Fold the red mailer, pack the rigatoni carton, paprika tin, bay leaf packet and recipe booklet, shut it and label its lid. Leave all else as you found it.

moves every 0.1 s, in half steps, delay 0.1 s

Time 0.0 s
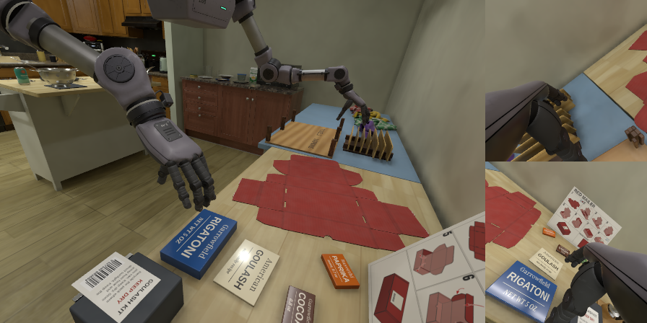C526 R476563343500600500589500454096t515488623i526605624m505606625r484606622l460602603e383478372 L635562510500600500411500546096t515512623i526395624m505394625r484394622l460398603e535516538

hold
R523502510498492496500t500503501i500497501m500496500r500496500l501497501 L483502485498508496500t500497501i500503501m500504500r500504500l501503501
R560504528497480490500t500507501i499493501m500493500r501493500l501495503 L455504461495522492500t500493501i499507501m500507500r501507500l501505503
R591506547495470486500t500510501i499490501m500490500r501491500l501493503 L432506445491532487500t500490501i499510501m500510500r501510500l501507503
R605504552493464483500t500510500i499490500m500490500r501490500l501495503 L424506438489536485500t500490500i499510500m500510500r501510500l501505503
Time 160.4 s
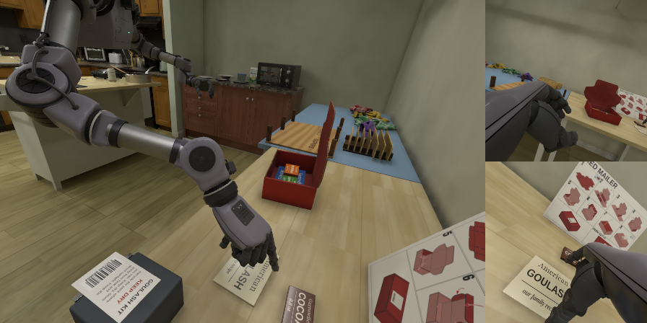C526 R509594331500600500586500450071t515488623i526604625m505544574r489540566l473538559e410526359 L453551555524550417404526488033t515477624i523429625m505429625r487429622l467428609e347499607

hold
R506520506
R511540513
R509544515
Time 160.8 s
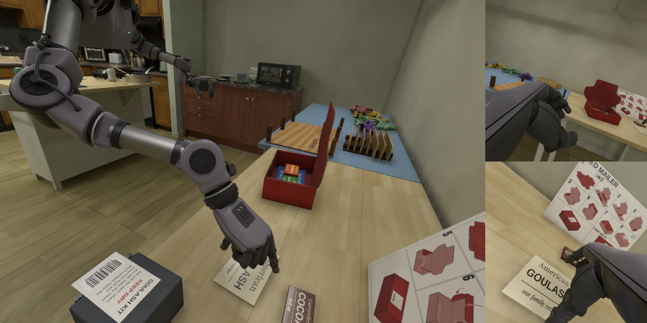C526 R510596331500600500587500450071t515488623i526604625m505544574r489540566l473538559e410527360 L453551554524550417404526488033t515477624i523429625m505429625r487429622l467428609e347499607

R504530506
R500524498
R498522498
R500514502
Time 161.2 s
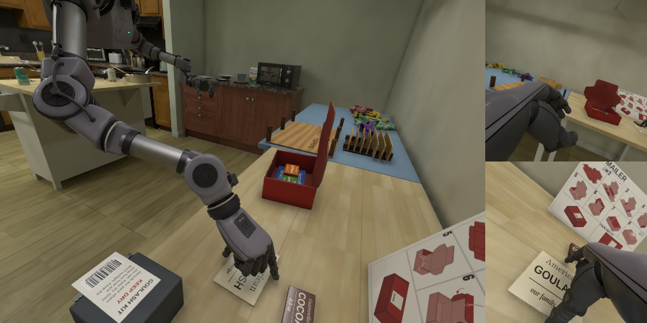C526 R511603333500600500587500450071t515488623i526604625m505544574r489540566l473538559e413532366 L453551555524550417404526488033t515477624i523429625m505429625r487429622l467428609e347499607

hold
R500500500
Rt500502501i500498501
Rt500505501i500495501
Rt500504501
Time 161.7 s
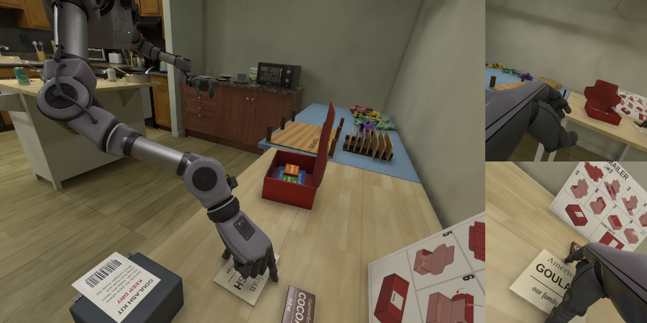C526 R511604333500600500586500450070t515489623i526604625m505544574r489540566l473538559e414533367 L453551555524550417404526488033t515477624i523429625m505429625r487429622l467428609e347499607

Rt500505500i500495500
Rt500503500i500495500
Rt500504501i500497501
Rt500509502i500493502m500500498r500500498l500500499
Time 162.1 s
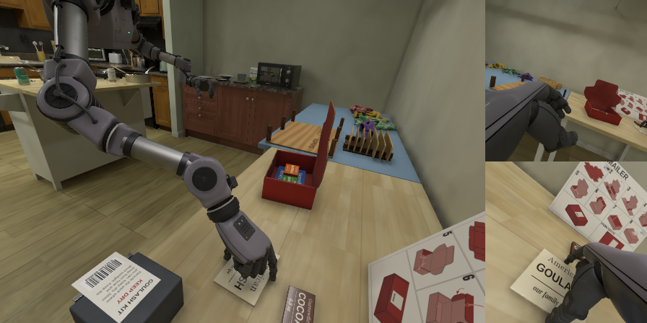C526 R511604333500600500586500450064t515492624i525599625m505544574r489540566l473538559e414533367 L453551555524550417404526488033t515477624i523429625m505429625r487429622l467428609e347499607

Rt500514503i499488503m500500497r500500497l500500497
Rm500500497r500500497
Ri499487502m500500497r500500497l500500498
Rt501513502m500500497r500500497l500500498
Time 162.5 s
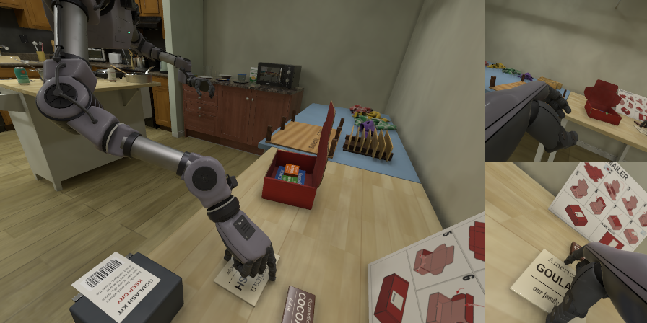C526 R511604333500600500586500450062t515494624i525599626m505544571r489540563l473538557e414533367 L453551555524550417404526488033t515477624i523429625m505429625r487429622l467428609e347499607

Rm500500497r500500497l500500498
Rm500500497r500500497l500500498
R500500500
R500490500m500500497r500501497l500501498
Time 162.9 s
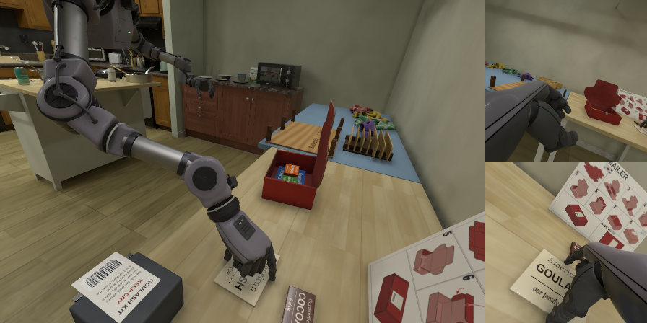C526 R511604333500600500586500450062t515494624i525598626m505544567r489540559l473538554e414533367 L453551555524550417404526488033t515477624i523429625m505429625r487429622l467428609e347499607

R500474500
R500444498m500500497l500501498
R500414500t500506500m500501498r500502499l500501499
R504400504i500498500l500501499
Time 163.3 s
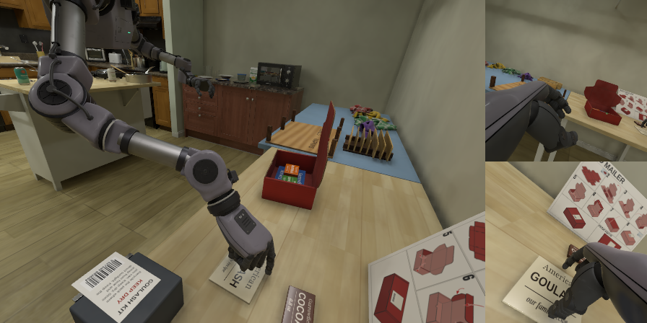C526 R511596333500600500586500450044t516506626i524587628m505544564r488541556l473539552e410527360 L453550555524550417404526488033t515477624i523429625m505429625r487429622l467428609e347499607

R505406514t499490498i501511498m500499511r500498510l500498508
R511422535502498500500t500492498i501508498
R520446554502496500500t500497499i501505498
R521470548t500502499i500499499
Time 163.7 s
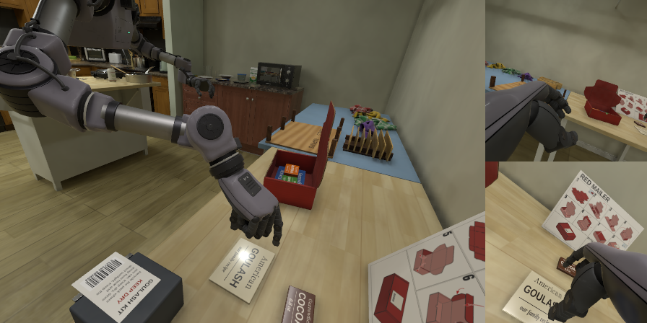C526 R512580336500600499587500450053t515501625i525594627m505543572r489540564l473537558e409519352 L453551555524550417404526488033t515477624i523429625m505429625r487429622l467428609e347499607

R510490525t500504498i500497500
R502498504t500504496i500495499
Rt500505493i500495497
Rt500505493i500495494
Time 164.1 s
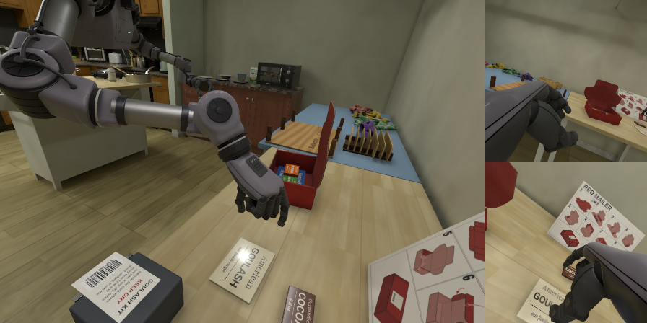C526 R514576342500600500587500451047t515505623i524590626m505543574r489540566l473537559e410521354 L453551555524550417404526488033t515477624i523429625m505429625r487429622l467428609e347499607

Rt500505493i500496493
Rt500505493i500496493
Rt500504493i500496493
Rt500504495i500495493
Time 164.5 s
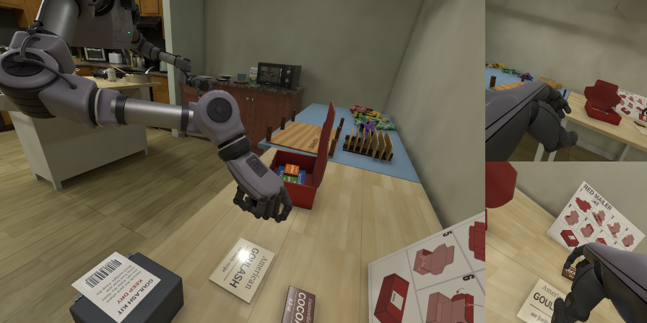C526 R514576342500600500587500451035t516513612i524582616m505543574r489540566l473537559e410521354 L453551555524550417404526488033t515477624i523429625m505429625r487429622l467428609e347499607

Rt500505498i500495495
Rt500505499i500495497
Rt500504500i500495499
Rt500506500i500495500
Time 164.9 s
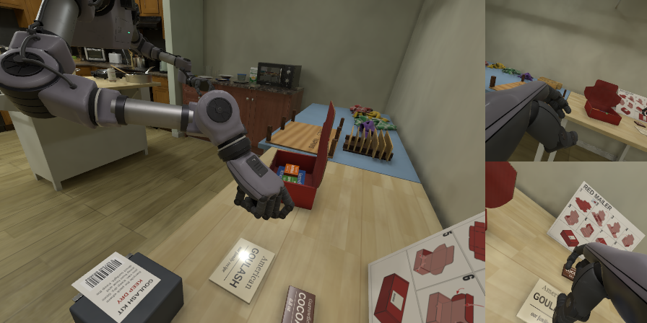C526 R514576342500600500587500451026t516519608i524575610m505543574r489540566l473537559e410521354 L453551555524550417404526488033t515477624i523429625m505429625r487429622l467428609e347499607

Rt500504500i500495500
Ri500495500
Rt500501500i500495500
Rt500501500i500495500
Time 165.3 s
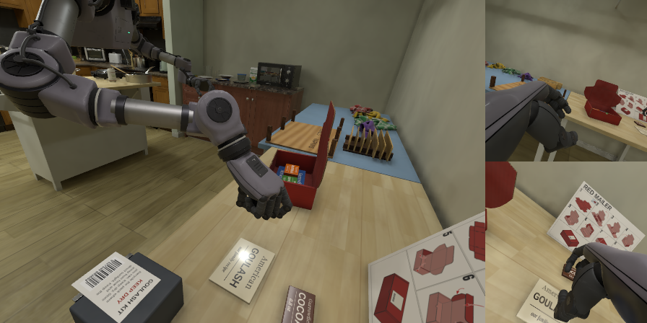C526 R514576342500600500587500451018t516523608i523570610m505543574r489540566l473537559e410521354 L453551555524550417404526488033t515477624i523429625m505429625r487429622l467428609e347499607

Rt500502500i500495500
Rt500503500i500495500
Rt500503500i500495500
Rt500503500i500495500
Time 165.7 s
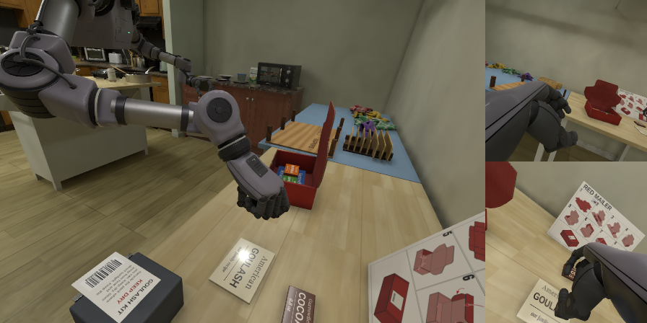C526 R514576342500600500587500451013t516526608i522563610m505543574r489540566l473537559e410521354 L453551555524550417404526488033t515477624i523429625m505429625r487429622l467428609e347499607

Rt500503500i500495500
Rt500504500i500495500
Rt500504500i500495500
Rt500504500i500495500
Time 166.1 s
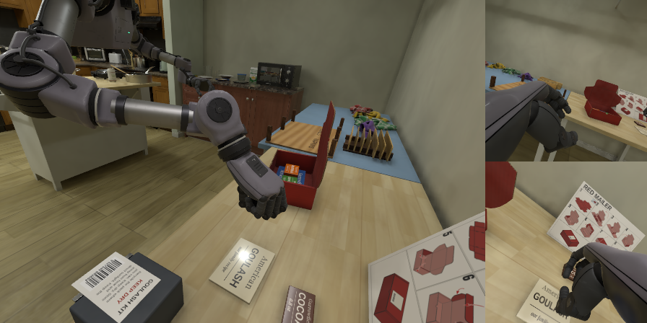C526 R514576342500600500587500451006t516529609i522557610m505543574r489540566l473537559e410521354 L453551555524550417404526488033t515477624i523429625m505429625r487429622l467428609e347499607

Rt500504500i500495500
Rt500504500i500496500
R500502500t500502500i501506500
R495516492t499497500i501510500
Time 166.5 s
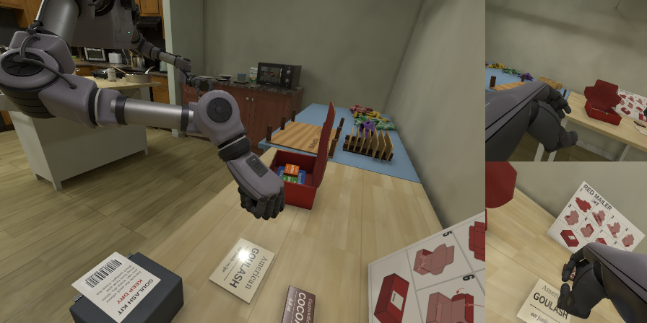C526 R514576342500600500587500451000t516534609i521551610m505543574r489540566l473537559e410521354 L453551555524550417404526488033t515477624i523429625m505429625r487429622l467428609e347499607

R487532483t499493500i501513500
R482544477t499490501i501511500
R482546477t500489500i501511500
R482546477t500490501i501511500
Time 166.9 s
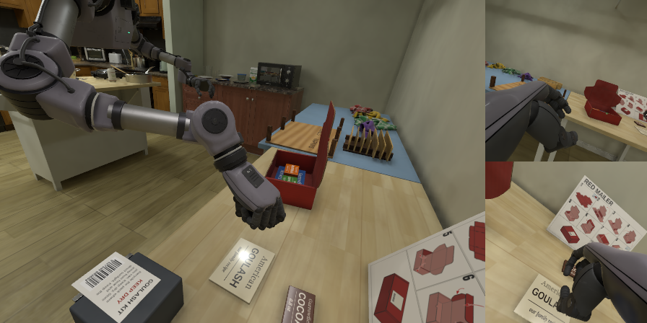C526 R512581339500600500587500451011t515528609i522565610m505543574r489540566l473537559e409522355 L453551555524550417404526488033t515477624i523429625m505429625r487429622l467428609e347499607

R484544477t500489501i501511501
R484542477t500489505i501510506
R486538479500498500500t500489509i500509509
R489528485t500489513i501510513
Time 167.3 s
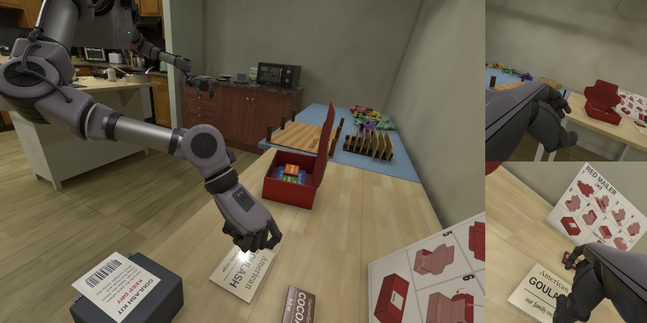C526 R509591334500600500587500451032t515515611i524579612m505543574r489540566l473537559e408524356 L453551555524550417404526488033t515477624i523429625m505429625r487429622l467428609e347499607

R495514492t500490509i501510509
Rt500490505i501509505
Rt501491501i501509501
Rt501491500i501509500
